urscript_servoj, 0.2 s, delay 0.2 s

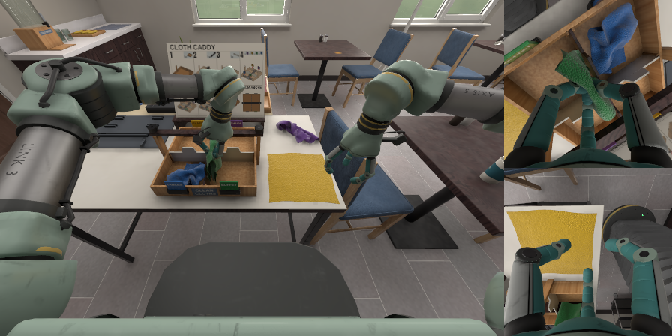R joints 109 55 -102 116 -113 107 57, 436 -273 155, 0 0 -100, -86 51 0, 59, tips 0 -38 147, 33 19 147, -32 18 147. L joints 103 18 -106 87 -123 117 117, 533 133 129, 0 30 -95, 0 95 30, 1, tips 0 12 144, 5 -3 142, -6 -4 142. Torso joints 352. Base. Head 0 48. Camera 105 -1 535, 67 0 -75, 0 -100 0
servoj([1.8950, 0.9542, -1.7765, 2.0223, -1.9777, 1.8697, 0.9889]) # right
rq_move(149) # right
set_thumb([0.000, -0.038, 0.147]) # right
set_index([0.033, 0.019, 0.147]) # right
set_middle([-0.032, 0.018, 0.147]) # right
servoj([1.8040, 0.3155, -1.8445, 1.5169, -2.1471, 2.0442, 2.0421]) # left
rq_move(254) # left
set_thumb([0.000, 0.012, 0.144]) # left
set_index([0.005, -0.003, 0.142]) # left
set_middle([-0.006, -0.004, 0.142]) # left
set_torso([0.352])
set_base([0.000, 0.000, 0.0000])
set_head([-0.0001, 0.8373])

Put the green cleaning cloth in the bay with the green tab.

rq_move(148) # right
set_index([0.032, 0.019, 0.147]) # right
set_middle([-0.033, 0.018, 0.147]) # right
servoj([1.7741, 0.2723, -1.8611, 1.4897, -2.1647, 2.0398, 2.0628]) # left
rq_move(248) # left
set_thumb([0.000, -0.003, 0.136]) # left
set_index([-0.012, 0.007, 0.130]) # left
set_middle([0.010, 0.006, 0.130]) # left
